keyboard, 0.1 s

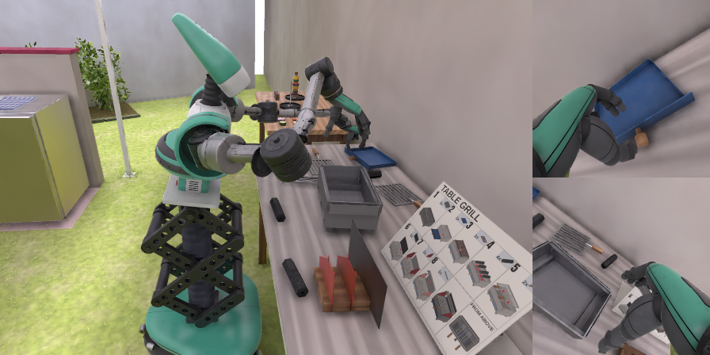R 254 353 1006, 0 100 0, 100 0 10, 96, tips 15 -12 123, 21 106 124, 4 106 125, -13 107 122, -28 104 102. L 467 631 1598, 12 99 3, -95 12 -28, 53, tips 15 -13 124, 23 -81 125, 6 -81 125, -10 -40 66, -21 -39 60. Base. Camera 709, 1 45 89, 100 -2 0

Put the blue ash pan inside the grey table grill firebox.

L> f6
